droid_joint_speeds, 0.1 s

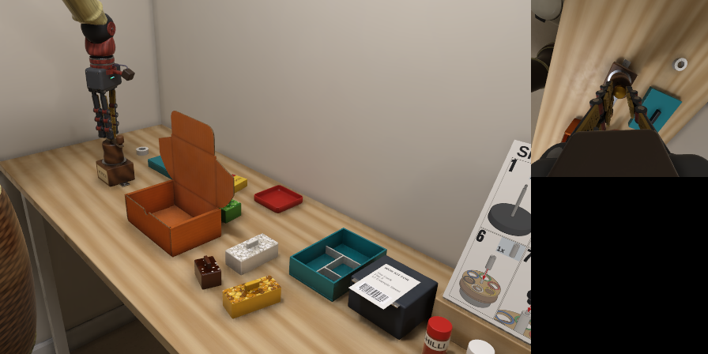R joints -13 31 24 84 1 41 -87, 646 150 156, 0 1 -100, 99 17 0, 25. Torso joints 363. Base. Camera -283 -847 625, 80 43 -43, 48 -88 2

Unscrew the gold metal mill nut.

[0.01, 0.01, 0.00, -0.03, 0.04, 0.04, -2.07, 0.69, 0.000, 0.000, 0.000, 0.00]
